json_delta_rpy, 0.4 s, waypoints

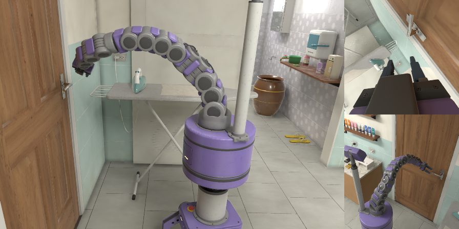R 657 -373 1120, 15 -84 -51, 90 -9 42, 46. Base. Camera 506 1135 1444, -21 -91 -36, -98 21 4

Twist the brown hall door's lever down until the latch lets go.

{"arm": {"position": {"x": 78.1, "y": -33.7, "z": -69.3}, "rotation": {"roll": 24.0, "pitch": -12.3, "yaw": 6.0}}, "base": {"forward": -0.2, "left": -0.2, "turn_left": 0.0}}
